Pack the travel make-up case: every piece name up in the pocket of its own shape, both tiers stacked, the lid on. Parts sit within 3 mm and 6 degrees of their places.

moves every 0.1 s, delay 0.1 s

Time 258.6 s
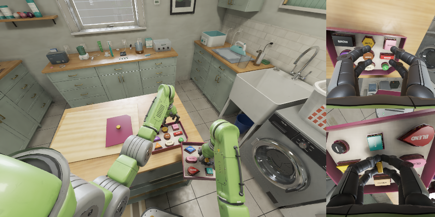C547 R555661312500600500401500514000t519494643i518506644m482512646r482487646e548625238 L508663376511599503592489538043t518530646i518470647m482471646r482529646e471615300 E515545

L431501501498484502500
L431501500498484503500
L431501500498484503500
L431501500498484503500
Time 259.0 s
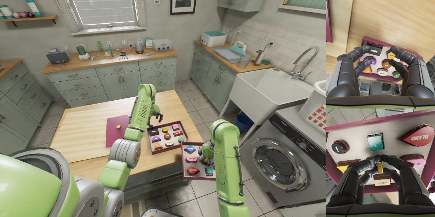C547 R556661312500600500401500514000t519494643i518506644m482512646r482487646e549625238 L481663376508600502581493558043t518530646i518470647m482471646r482529646e460617298 E515545

L431501501499484503500
L431501501499484503500
L431501501499484503500
L433500501499485503500
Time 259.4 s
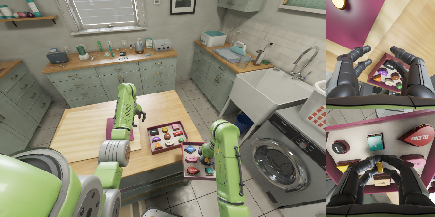C547 R556661312500600500401500514000t519494643i518506644m482512646r482487646e549626238 L454663377504600501566496575043t518530646i518470647m482471646r482529646e450616298 E515545

L437500500499487503500
L446501500500490502500
L457501500500493502500
L471501499500496501500
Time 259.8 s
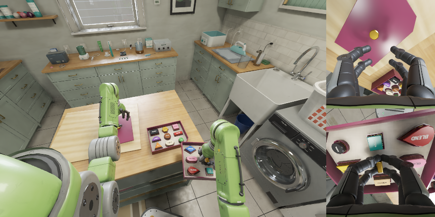C547 R556661312500600500401500514000t519494643i518506644m482512646r482487646e549626238 L429663378501600500551499586043t518530646i518470647m482471646r482529646e441615301 E515545

L483500498
L492500498
hold
L499501499
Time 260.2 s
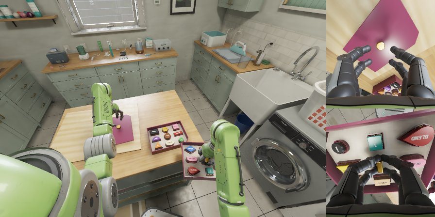C547 R556661312500600500401500514000t519494643i518506644m482512646r482487646e549626238 L421663378500600500548500588043t518530646i518470647m482471646r482529646e438614302 E515545

hold
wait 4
L499501498
hold
hold
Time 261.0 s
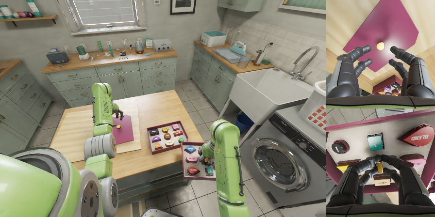C547 R556661312500600500401500514000t519494643i518506644m482512646r482487646e549626238 L421663378500600500548500588043t518530646i518470647m482471646r482529646e438614302 E515545

R496499501 L498501498500499500500t500499500i500502500r500499500
R492499504500499500500 Lt500495500i500505500m500504500r500495500
R487499509500497500500 Li500505500
R482499514500495500500 L498501498t500495500i500505500m500504500r500495500
R476499521501494500500 Lt500498500i500504499m500503500
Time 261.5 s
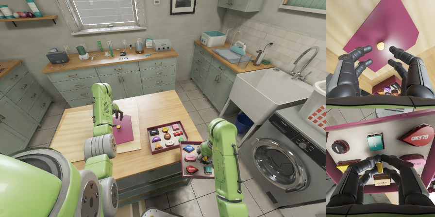C546 R553661314500600500401500512000t519494643i518506644m482512646r482487646e549625240 L420663378500600500547500588036t518526646i518474647m482473646r482526646e438614302 E515545

R471499527501493500500 Lt500494498i500510497m500509498r500491498
R466499531501492500500 Lt500499500i500502500m500501500r500498500
R462498535501491500500 Lt500501501i500498501r500501501
R460498536501490500500 Lr500504501e505493507
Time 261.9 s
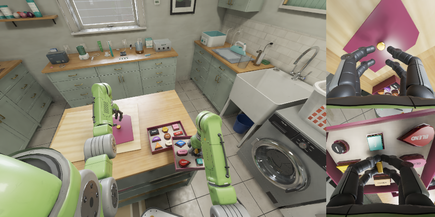C547 R543661325500600500400500502000t519494643i518506644m482512646r482487646e546625251 L420663377500600500547500588024t518521645i518481645m482479645r482520646e438614302 E515545

R460498537501490500500
R461499536501490501500
R461498536501491501500
R462498535501491501500
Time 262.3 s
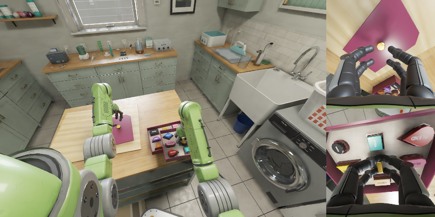C547 R527661340500600499401500488000t519494643i518506644m482512646r482487646e539624267 L421663377500600500547500588031t518524647i518477647m482477646r482523647e438613301 E515545

R464497534501492500500
R469498529501493500500
R473498524502494501500
R480501517502496501500
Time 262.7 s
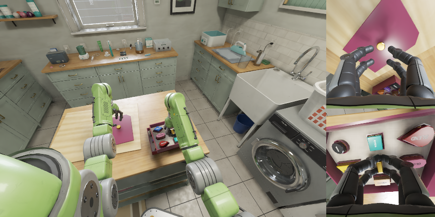C547 R513661354501600499403501477000t519494643i518506644m482512646r482487646e531619281 L421663377500600500547500588031t518524647i518477647m482477646r482523647e438613301 E515545

R485502512
R492506506501499500500
R496507502
R499507499
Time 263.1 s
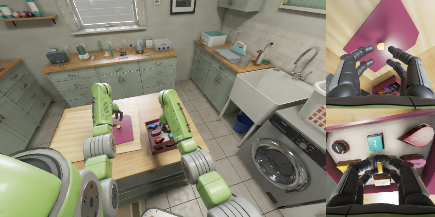C547 R507662360500600500404500473000t519494643i518506644m482512646r482487646e528616287 L421663377500600500547500588031t518524647i518477647m482477646r482523647e438613301 E515545

R499503498
hold
hold
R499499498
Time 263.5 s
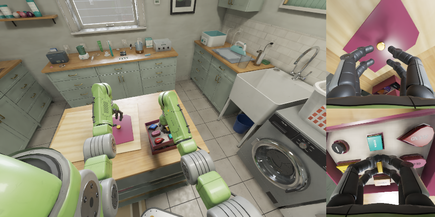C547 R507664361500600500404500473000t519494643i518506644m482512646r482487646e528617286 L421663377500600500547500588031t518524647i518477647m482477646r482523647e438613301 E515545

hold
hold
R499499497501502500500
R499501496502505500500
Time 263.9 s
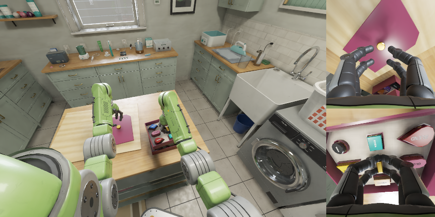C547 R507664361500600500404500473000t519494643i518506644m482512646r482487646e528617286 L421663377500600500547500588031t518524647i518477647m482477646r482523647e438613301 E515545

R499506495502507499500
R499510495502508499500
R499511496502505499500
R498509498
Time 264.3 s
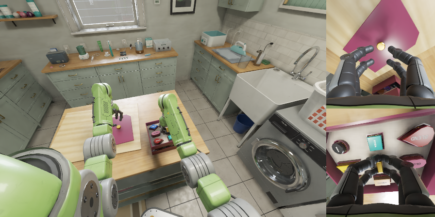C547 R507667360501600503402501482000t519494643i518506644m482512646r482487646e528620284 L421663377500600500547500588031t518524647i518477647m482477646r482523647e438613301 E515545

R499507498
R499504498500501500500
hold
R499500498
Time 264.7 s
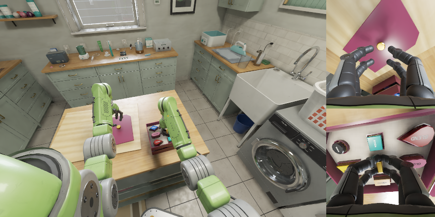C547 R507670360501600504401502484000t519494643i518506644m482512646r482487646e528622283 L421663377500600500547500588031t518524647i518477647m482477646r482523647e438613301 E515545

hold
hold
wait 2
R498498497
R497497495
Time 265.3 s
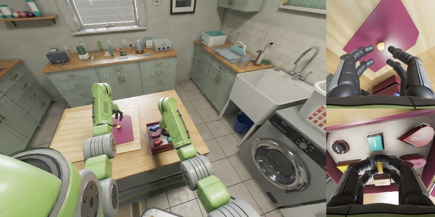C547 R507671360501600504401502484000t519494643i518506644m482512646r482487646e528622283 L421663377500600500547500588031t518524647i518477647m482477646r482523647e438613301 E515545

hold
hold
hold
hold
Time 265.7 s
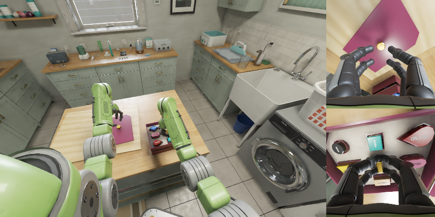C547 R506670359501600504401502484000t519494643i518506644m482512646r482487646e528623283 L421663377500600500547500588031t518524647i518477647m482477646r482523647e438613301 E515545

R500501499
R501502500
R501503500
R500502500
R499502498
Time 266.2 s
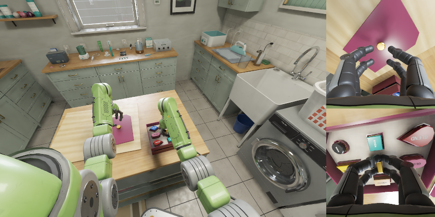C547 R507671360501600504401502484000t519494643i518506644m482512646r482487646e528623283 L421663377500600500547500588031t518524647i518477647m482477646r482523647e438613301 E515545

R499502498501499500500
R499503498
R499504498
R499503498
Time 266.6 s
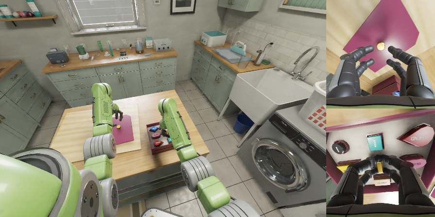C547 R507673360501600504401502483000t519494643i518506644m482512646r482487646e528623283 L421663377500600500547500588031t518524647i518477647m482477646r482523647e438613301 E515545

R499503498
R499502498
R499503498
hold
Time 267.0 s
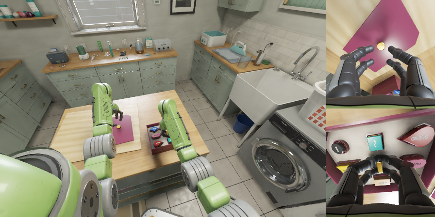C547 R507674360501600505401502483000t519494643i518506644m482512646r482487646e528624283 L421663377500600500547500588031t518524647i518477647m482477646r482523647e438613301 E515545

hold
R499499499500500500500
hold
hold
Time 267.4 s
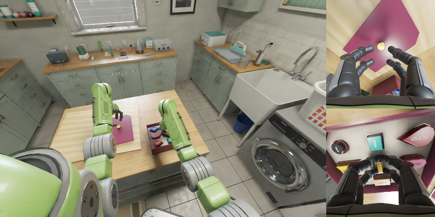C547 R507674360501600505401502483000t519494643i518506644m482512645r482487646e528624283 L421663377500600500547500588031t518524647i518477647m482477646r482523647e438613301 E515545

hold
R499499498
hold
R499499498
hold
R499500498i500488494m500483492
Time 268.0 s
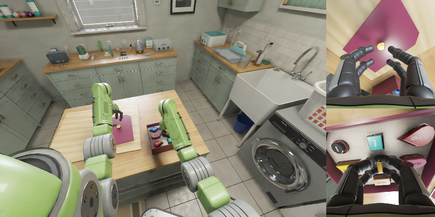C547 R507674360501600505401502483000t519494643i518506644m482512645r482487646e528624283 L421663377500600500547500588031t518524647i518477647m482477646r482523647e438613301 E515545

Rt500502499i500492496m500486494r500516493
Rt500494501i500503500m500496498r500505497
Rt500486503i500512503m500506501r500495500
Rt499485503i500515503m500508501r500493500
Rt499487503m500509501r500493501
Rt500494502i500506501m500505501
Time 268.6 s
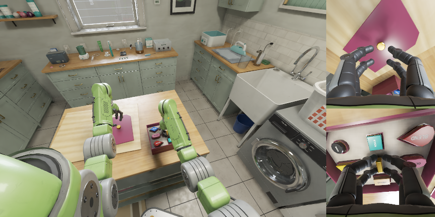C547 R507674360501600505401501483016t519483646i518515646m482516646r482483646e528624283 L421663377500600500547500588031t518524647i518477647m482477646r482523647e438613301 E515545

Rt500499500m500502500r500499500
R499500498t500502500i500499500
R499495498i500499500 L499498498
R499489498 L499495498
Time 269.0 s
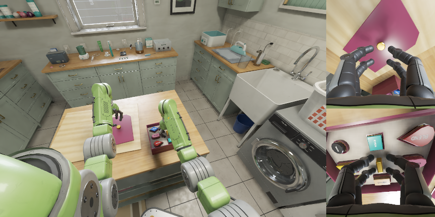C547 R507673360501600505401501483026t518479647i518521647m482520647r482480646e528624283 L421663377500600500547500588031t518524647i518477647m482477646r482523647e438613301 E515545

R500480498 L499490498
R501473497499501499500 L498486498
R508474494499503499500 L498486499
R517481490499505500500 L499490499
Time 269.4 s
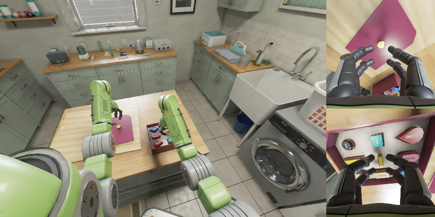C547 R507665360501600504401502484025t518479647i518520647m482520647r482480646e528621283 L421658377500600500547500588031t518524647i518477647m482477646r482523647e438611301 E515545

R531491483499508500500 L499495499
R544496476498511500500
R554500471498513500500
R560501468498514501500
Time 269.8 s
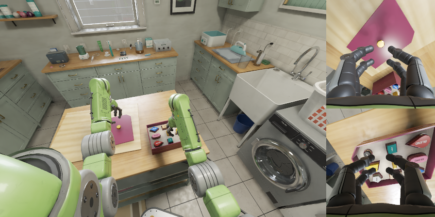C547 R522661352501600503400501497024t518480647i518520647m482520647r482480646e534623279 L421656377500600500547500588031t518524647i518477647m482477646r482523647e438609302 E515545

R561501467497515500500
R560500468497514500500
R551500472498511499500
R541501477498508499500
